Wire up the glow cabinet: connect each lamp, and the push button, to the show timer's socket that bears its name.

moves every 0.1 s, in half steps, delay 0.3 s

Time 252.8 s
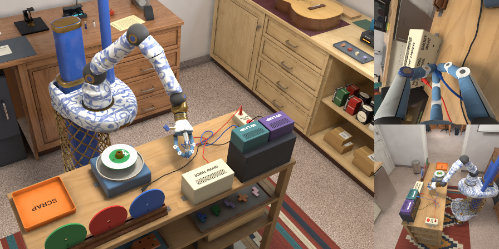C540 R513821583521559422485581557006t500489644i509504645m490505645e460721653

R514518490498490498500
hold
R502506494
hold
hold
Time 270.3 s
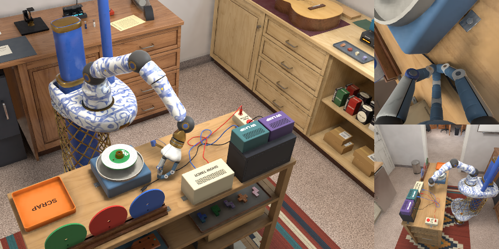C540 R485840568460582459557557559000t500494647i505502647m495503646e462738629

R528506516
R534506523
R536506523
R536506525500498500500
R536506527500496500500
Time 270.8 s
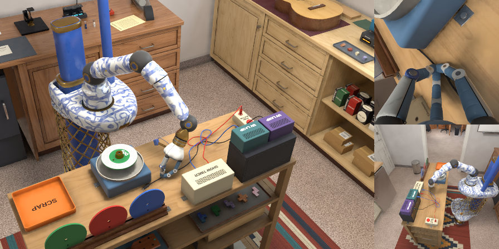C540 R489840572460582459557557559000t500494647i505502647m495503646e464740630

R534506527500494500500
R530506526500492500500
R526506524500492500500
R520506518502492500500
R514506510
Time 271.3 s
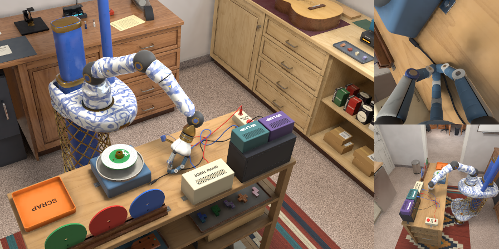C540 R497840578462582457555558560000t500494647i505502647m495503646e468741634

hold
hold
R506506500
hold
hold
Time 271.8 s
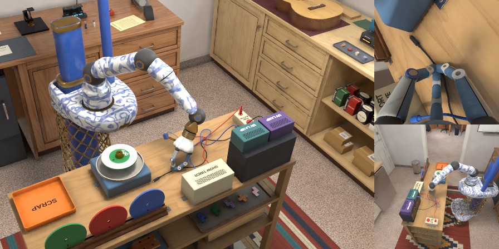C540 R499840581463582456553557563000t500493647i505502647m495503646e468740635

R506506502500498500500
R508506506500496500500
R512506518500494500500
R516506528502490500500
R515506534502486500500
R511506538500484500500
R507506542500482500500
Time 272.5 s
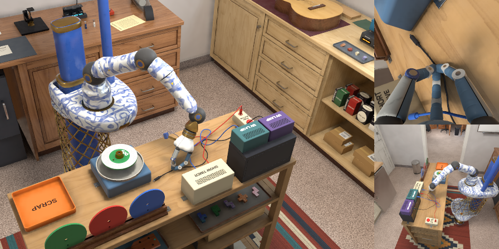C540 R500840583464582455551558564000t500494647i505502647m495503646e468740637

R503506544502480500500
R497506544502480500500
R495506544502480500500
R491506542502480500500
R487506540502482500500
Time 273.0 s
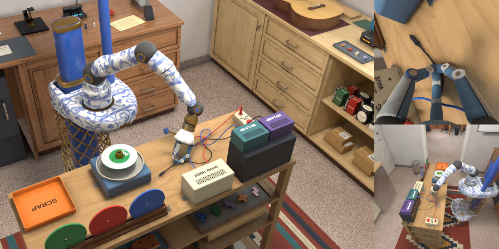C540 R501840594472582450540558571000t500494647i505502647m495503646e467733644

R487506536500482500500
R489506532500482502500
R492506522502488502500
R496506512502494500500
hold
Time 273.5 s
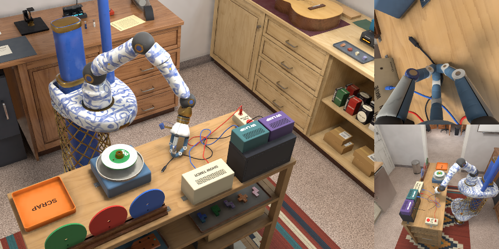C540 R498840604481582445528558577000t500493647i505502647m495502646e464726651

hold
hold
hold
R502504500t500519487i475487480m523487481
R500500498t500507493i489494490m511495491
R498494492506500500500t500494499i505504498m495503499
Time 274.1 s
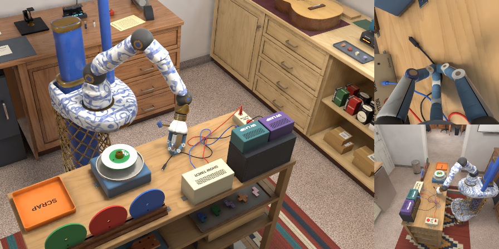C540 R497840606484582445525558578000t500493647i505502647m495502646e463725652

R498488480514500496500t500489500i511507500m490507501
R495486466522500494500
R491484454528502492500t500494501m493504501
R491486450532502491500
R491486448532502489500
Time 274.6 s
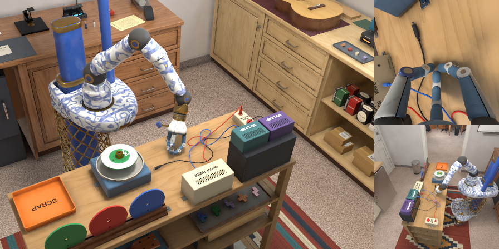C540 R496837603485587452526550583015t500484646i513507646m487508646e459723647

R491486448532502489500
R491488452530502490500
R493492464522502492500
R496496476514502494500
R500498488
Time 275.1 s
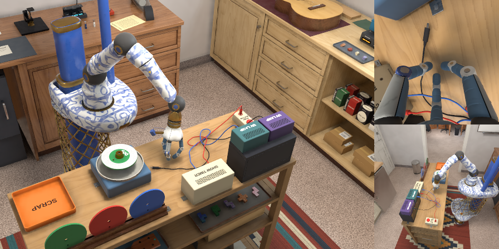C540 R493833591493597479531522592021t500482647i516509647m484509646e446722630

R502502494502500500500
hold
hold
hold
R500504494500510500500
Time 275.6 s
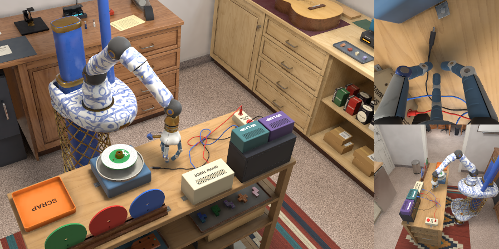C540 R493832589495599485532516593021t500482647i516509647m484509646e443722627

R498504492500522500500
R496502486502542500500
R492502480502562500500
R488502476500574500500
R488504476500576500500
R488504476500578500500
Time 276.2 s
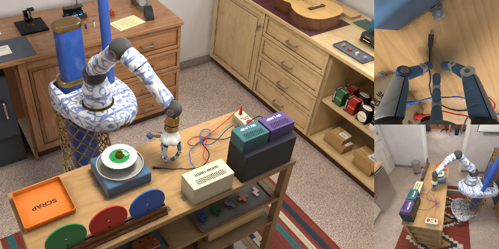C540 R492832588493599486547515587021t500482647i516509647m484509646e444723626

R488504476500576500500
R490502476500574500500
R490502478500570500500
R492502482500554500500
R496504488500532500500
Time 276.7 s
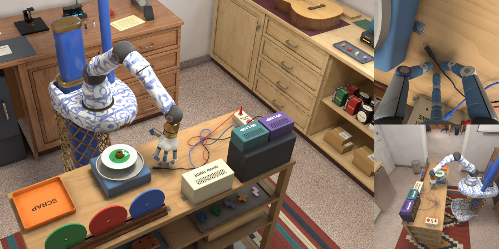C540 R488832582485599495594515531021t500482647i516509647m484509646e448727625

R500504492500516500500
hold
R502502496
hold
R502502498500498502500
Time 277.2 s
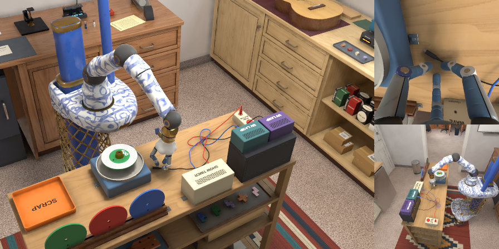C540 R486833579485599500599515497021t500482647i516509647m484509646e449729623

R498506502500494506500
R494510508502492510500
R488518510502494514500
R484522508500496518500
R486524504500498516500
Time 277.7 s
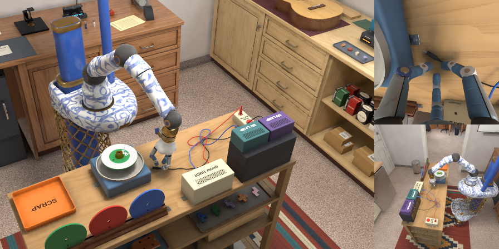C540 R485833580481598500598519500021t500482647i516509647m484509646e450729624

R492522502500500512500
R496522498
R500520498
R502514496
hold
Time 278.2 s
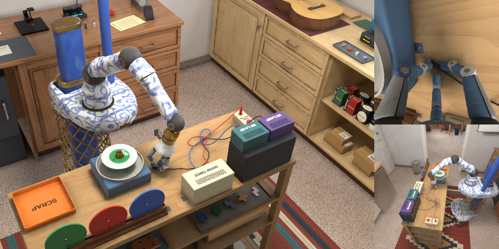C540 R481838582470595500595530502021t500482647i516509647m484509646e453732624

hold
hold
R502506498
R502508498
R500508496
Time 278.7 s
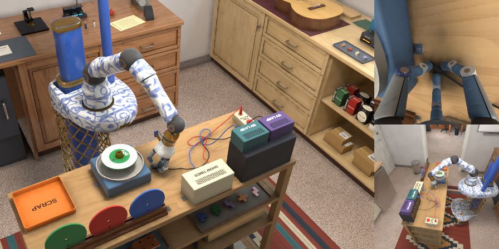C540 R481839582470595499595530501021t500482646i516509647m484509646e454734624

hold
R500508496
R498508498t500499501
hold
R498508496
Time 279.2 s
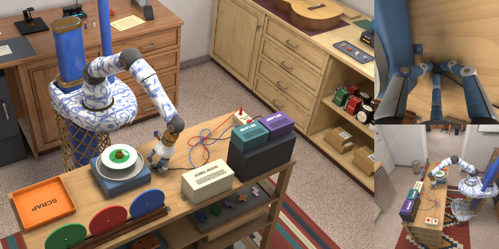C540 R480839582470595499595530501020t500482646i516509646m484509646e454733624

hold
R498508496t500497502i500501501
R498508498
R498508498t500496502
hold
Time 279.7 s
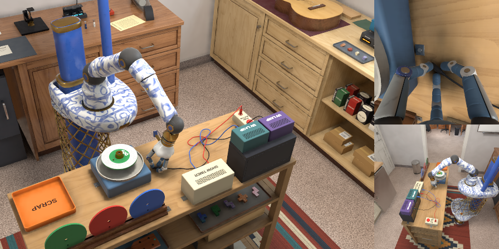C540 R480839582470595499595530501019t500483646i516509646m484509646e453733624

R500508496
Ri502500500
hold
R500508498t500499500i502500501
Ri502500501
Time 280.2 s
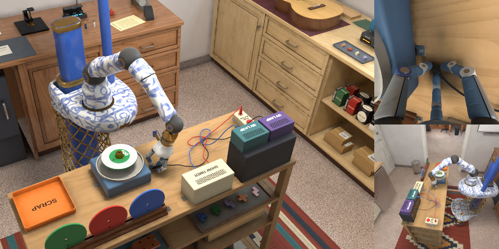C540 R479839582470595499595530501021t500481647i515509646m484509646e453733624

hold
hold
Rt500501500i497498501m504498501
Rm504498500
Ri496498500m504498500
Ri495497500m505498500
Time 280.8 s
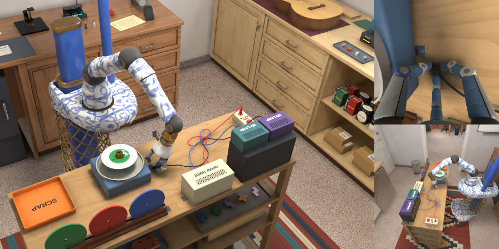C540 R479839582470595499595530501021t500480647i515509646m484509646e453733624

Rm501500500
Rt500506498i494497497m506497497
R502508496t500508497i492496495m509496495
Rt500510496i491495494m511494494
Ri490494494m511494494
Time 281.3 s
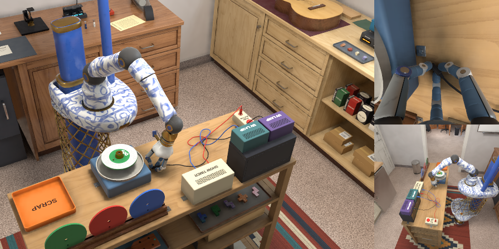C540 R479839582470595499595530501014t500481647i511506647m487507647e453733624

Rt500510496i489494493m512493493
R504504496500500504500t500510496i488493493m513493493
R506500496500500514500t500511495i487493492m514492492
R508496498500500522500t500512495i486493492m515492492
R510490498500500526500i484493491m516492491
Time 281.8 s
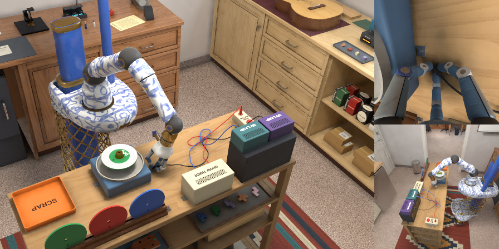C540 R479839582470595499595530501012t500483646i510505646m488506646e453733624

R508484496500500528500t500510495i483492489m517491489
R508476496500500530500t500510495i481492489m518490489
R508472496500500528500t500511494i480491488m519490488
R508468496500500526500t500512494i480491487m520490487
R508474498500500522500t500513493i479491486m521490486
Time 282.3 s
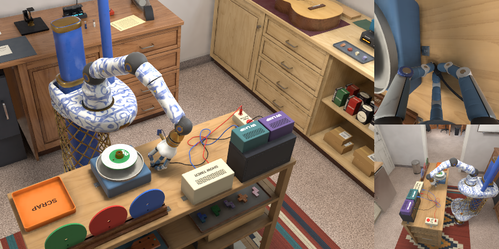C540 R479836582451587499587549501009t500486645i510505646m489505646e462741625

R506488498i478490485m522489485
Rt500514492i477490484m523489484
Rt500515492i476490483m524489483
Ri475489483m525488483
Rt500516491i474489481m526488481
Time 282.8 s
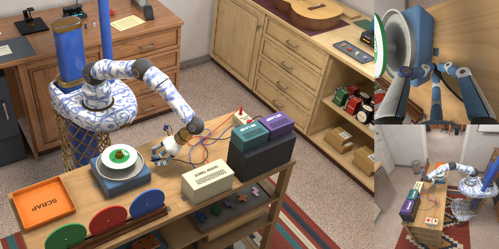C540 R480829582437577499577563501008t500486645i510504646m489505646e466746626

Ri473488480m527487481
Rt500517490i472488479m528487479
Rt500518490i471488478m528486478
Ri470487477m529486478
Rt500519489i469487476m530485476
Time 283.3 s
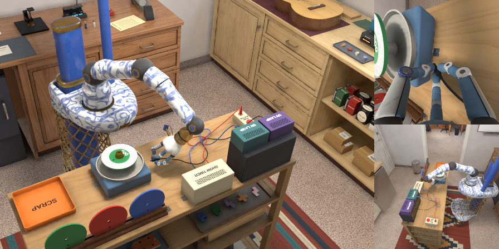C540 R479829582437577499577563501007t500487645i509504646m490505646e466746626

Ri469486475
R506504496500496500500t500520488i468486473m532484474
R508504496500490502500
R514502496498476504500t500521487i466485471m533484472
R520502498498462504500m534483471
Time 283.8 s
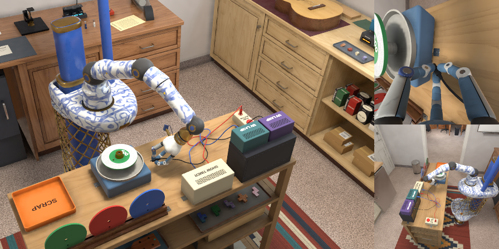C540 R479829582437577499577563501007t500488645i509505646m490506646e466746626

R524500500498450504500t500522486i465485470m535483470
R526500500496444504500i464484468m535483468
R526500500496442506500t500523485i464484467m536482467
R526500500496442506500i463483466m537482466
R526500500496442506500t500524484i463483465m537481465
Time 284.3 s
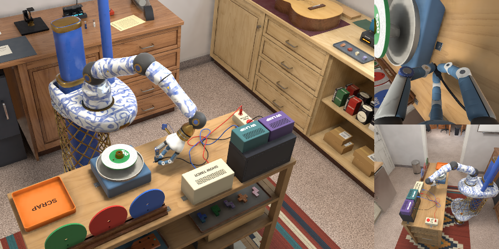C540 R483829582438575478572566524006t500488645i509505645m490506645e467743631

R526500500496444506500i462483464m538481464
R524502500496444506500
R524502498496442504500
R524502496496442504500
R524502492494442502500
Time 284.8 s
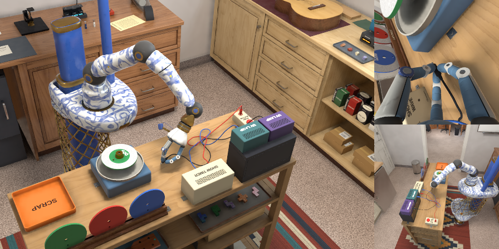C540 R490828581457571444544571555006t500488644i509505645m490506645e466732643

R526504488490444500500
R526506486490444500500e473462532
R526506484490442500500e474466526
R526504482490442500500t500523485i462483463m538481463e474468522
R524506484488444500500e474474510
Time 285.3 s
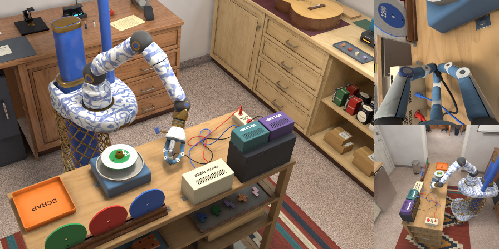C540 R496828579490566425510576565006t500489644i509505645m490506645e462725649

R526506484488444500500e468476489
R524506482490446498500e462478471
R524504482492450498500
R520504486494462498500
R514502490496476498500t500522486i461483463m539481462
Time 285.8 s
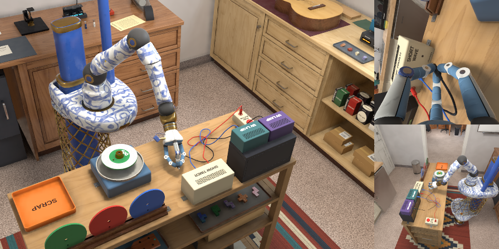C540 R503829576525559424481581556006t500488644i509505645m490506645e460723648

hold
hold
hold
R502502496500500498500
hold
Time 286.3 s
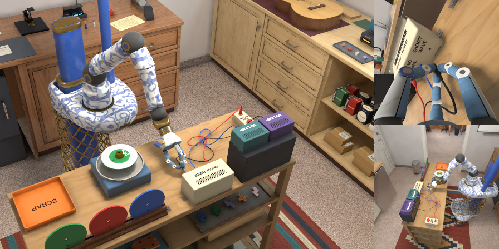C540 R506829574544556430469583547006t500488644i509505645m490506645e455723640

hold
R502508488498500500500i461483462
R502512478496500498500
R503518464492500496500
R505520456490500494500t500521487m539482462
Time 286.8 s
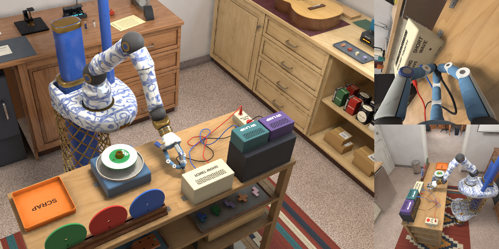C540 R506829574544556430470583547006t500488644i509505645m490506645e455723639

R507516462
R506510478
R504504490
hold
hold
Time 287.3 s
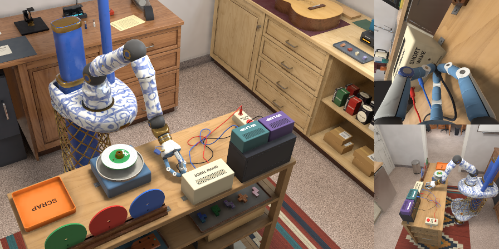C540 R507832565546550427473586542006t500488644i509505645m490506645e457729633

hold
hold
hold
Rt500520488i460484462
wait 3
R508502494500502500500
R512502490
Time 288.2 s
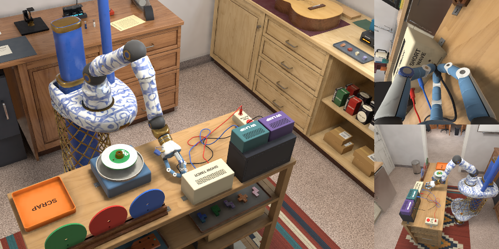C540 R507832565546550427473586542006t500488644i508505645m490506645e457729633

R512502490
R508502490
R506504492
R506504492t500519489
R506502492
R504502492
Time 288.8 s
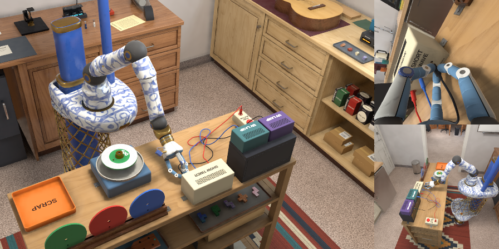C540 R509832563545550426473586543006t500488644i508505645m490506645e458730633

R504504492i460484461m539483462
R504504490m539483463
R504504492t500518490i461485462
Ri461485463
hold
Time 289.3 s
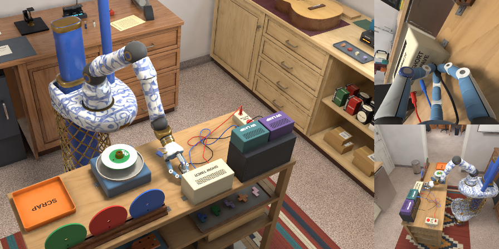C540 R510832562545550427473586543006t500489644i508506645m490506645e458730633

hold
R504506492
R506506490
R506506490
R508506488
Rt500516490i461485462
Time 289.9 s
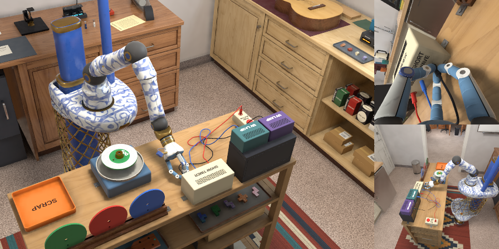C540 R510832562546550427473586543006t500489644i508506645m490507645e458731632

hold
hold
R506506488
Rt500515492m540483462
hold
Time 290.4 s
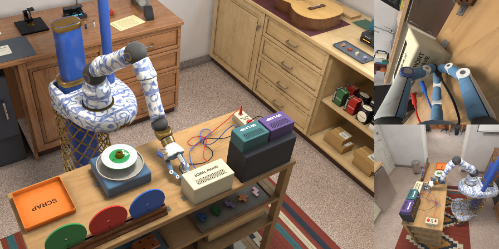C540 R510832562545550427473586543006t500490644i508506645m490507645e458731632

R508506488
hold
hold
R504506492t500511494i469484473m533486473
R504506494t500504498i487495493m513495493
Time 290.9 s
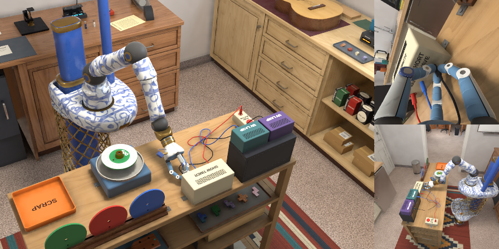C540 R510832562545550427473586543006t500490644i508507645m490507645e458731632

R504506494t500499500i500501500m500500501
Ri500501500m499501500
Rt500498500i500501500
Rt500497500i501501499m499500499
Rt500493500i505503499m496502499
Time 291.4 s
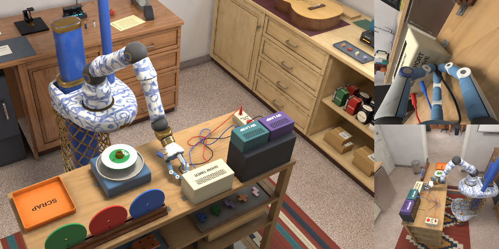C540 R510832562545550426473587543009t500489644i510507646m489508646e458731632

R502504498t500491502i508503500m494502500
R500504500498500500500
R500504504494500498500t500498502i504501501
R498506508490500494500
R494508512486500490500t500500501
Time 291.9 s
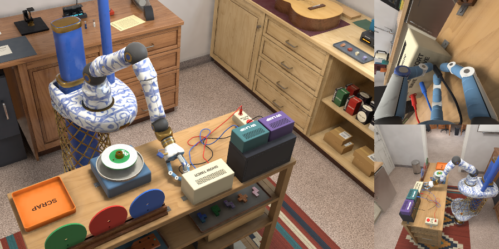C540 R510832561545550426473587542023t500480645i516510646m484510646e458731632

R492508514482500488500
R494508516480502488500
R496508516480502488500
R494508514480500488500
R496508508482500488500
